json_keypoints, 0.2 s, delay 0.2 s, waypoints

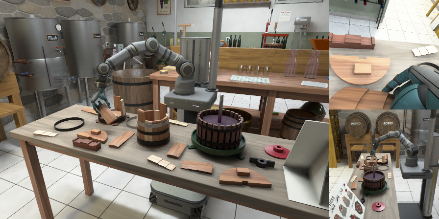R 509 -306 113, -11 44 -89, 72 -58 -38, 32, tips 12 8 104, 12 68 105, 5 38 52. Base. Camera 1339 408 514, -86 -37 -36, -39 92 0
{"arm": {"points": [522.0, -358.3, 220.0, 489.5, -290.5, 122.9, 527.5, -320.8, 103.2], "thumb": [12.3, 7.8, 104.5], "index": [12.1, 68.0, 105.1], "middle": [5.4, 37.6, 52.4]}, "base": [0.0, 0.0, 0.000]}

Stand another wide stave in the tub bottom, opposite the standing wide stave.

{"arm": {"points": [522.8, -364.1, 227.4, 491.3, -306.6, 125.2, 515.2, -330.9, 110.8], "thumb": [12.8, 24.8, 102.5], "index": [14.8, 51.4, 102.5], "middle": [5.4, 37.7, 53.2]}, "base": [0.7, -0.8, 0.000]}
